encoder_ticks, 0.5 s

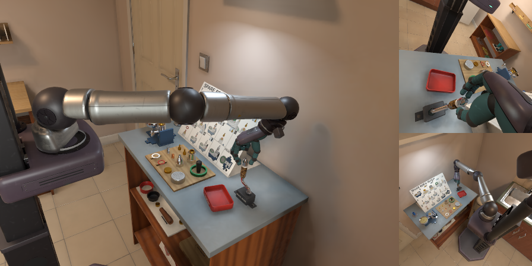R joints 38 85 63 29 -45 110 -145, 591 -230 157, 3 -4 -100, -70 71 -5, 27, tips 16 26 124, 24 67 126, 6 68 125, -10 40 66, -21 39 59. Torso joints 833. Base. Camera -29 -757 713, 53 69 -49, 81 -58 6
2484,3011,2759,2380,1541,3303,397,27,16,26,124,24,67,126,6,68,125,-10,40,66,-21,39,59,833,0,0,2048

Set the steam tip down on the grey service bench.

2731,2935,2788,2735,1689,2838,1065,27,16,26,124,24,68,126,6,68,125,-10,40,66,-21,39,59,832,0,0,2048
